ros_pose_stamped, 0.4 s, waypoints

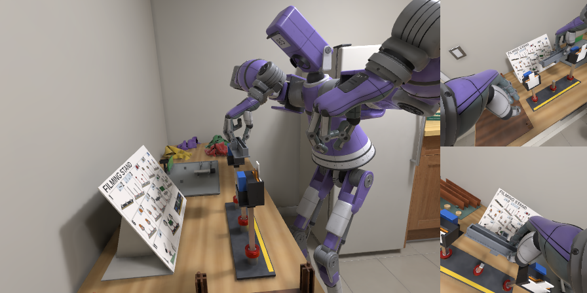R 540 123 1107, 6 4 -100, 91 -41 4, 11, tips 14 33 124, 23 58 126, 6 59 125, -10 42 56. L 533 452 1159, -13 -22 -97, -86 51 0, 13, tips 15 -33 124, 24 -60 126, 6 -61 125, -10 -40 66. Base. Camera 914 755 1283, -42 -87 -25, -89 45 -6
right_pose: {position: {x: 0.5396, y: 0.1228, z: 1.1072}, orientation: {x: 0.838, y: 0.544, z: 0.035, w: 0.001}}
right_gripper: {position: 0.0108}
right_thumb: {thumb_x: 0.0142, thumb_y: 0.0329, thumb_z: 0.1241}
right_index: {index_x: 0.0235, index_y: 0.0583, index_z: 0.1261}
right_middle: {middle_x: 0.0060, middle_y: 0.0592, middle_z: 0.1251}
right_ring: {ring_x: -0.0101, ring_y: 0.0420, ring_z: 0.0559}
left_pose: {position: {x: 0.5326, y: 0.4522, z: 1.1595}, orientation: {x: 0.493, y: -0.860, z: 0.065, w: 0.114}}
left_gripper: {position: 0.0127}
left_thumb: {thumb_x: 0.0152, thumb_y: -0.0329, thumb_z: 0.1240}
left_index: {index_x: 0.0238, index_y: -0.0604, index_z: 0.1256}
left_middle: {middle_x: 0.0059, middle_y: -0.0608, middle_z: 0.1252}
left_ring: {ring_x: -0.0100, ring_y: -0.0401, ring_z: 0.0660}
base: {forward: 0.0000, left: 0.0000, turn_left: 0.000}

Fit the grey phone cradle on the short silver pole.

right_pose: {position: {x: 0.5398, y: 0.1245, z: 1.0027}, orientation: {x: 0.838, y: 0.544, z: 0.037, w: 0.001}}
right_gripper: {position: 0.0000}
right_thumb: {thumb_x: 0.0169, thumb_y: 0.0488, thumb_z: 0.1188}
right_index: {index_x: 0.0218, index_y: 0.0487, index_z: 0.1228}
right_middle: {middle_x: 0.0056, middle_y: 0.0523, middle_z: 0.1222}
right_ring: {ring_x: -0.0100, ring_y: 0.0416, ring_z: 0.0566}
left_pose: {position: {x: 0.5325, y: 0.4522, z: 1.1599}, orientation: {x: 0.493, y: -0.860, z: 0.065, w: 0.114}}
left_gripper: {position: 0.0124}
left_index: {index_x: 0.0238, index_y: -0.0610, index_z: 0.1257}
left_ring: {ring_x: -0.0100, ring_y: -0.0401, ring_z: 0.0661}
base: {forward: -0.0002, left: -0.0002, turn_left: 0.000}
